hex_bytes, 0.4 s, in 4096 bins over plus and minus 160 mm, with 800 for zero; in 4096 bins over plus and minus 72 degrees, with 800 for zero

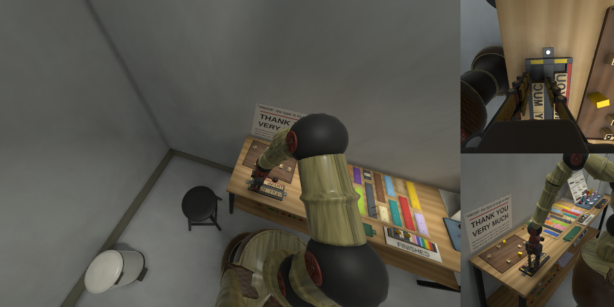R 164 914 352, 0 100 0, 33 0 94, 33. Base. Camera 959, 0 84 54, 100 0 0

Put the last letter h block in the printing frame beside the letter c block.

87C9F36E67FA8018B1BFC800800800
